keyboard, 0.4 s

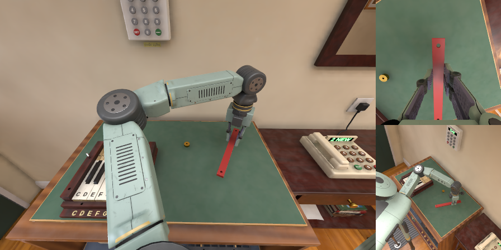R 183 416 418, 1 100 1, 90 0 -45, 23. Base. Camera 516, 0 64 77, 100 0 0

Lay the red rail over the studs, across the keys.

> a104 r19 s20 e17 x23
